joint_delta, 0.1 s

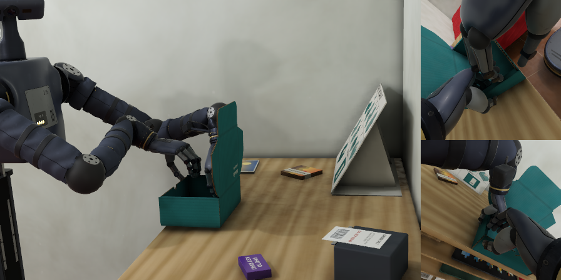R joints 58 4 -84 105 1 -100 85, 500 96 80, 37 2 -93, 93 -1 37, 32, tips 15 24 125, 21 72 126, 4 70 125, -12 70 121, -27 72 109. L joints 51 19 -39 75 65 -89 -57, 582 99 30, 7 14 -99, 0 99 14, 10, tips 16 -35 122, 21 -60 125, 4 -60 124, -12 -62 121, -27 -61 109. Torso joints 664. Base. Camera 975 -1390 510, -26 94 -21, 97 25 -6

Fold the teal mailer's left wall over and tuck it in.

R502500494487521503501497t500499500i500493500m500500500r500500500l500500500 L503498500491501500496495t500495498i500500500m500499500r500500500l500500500 T499 B500500500
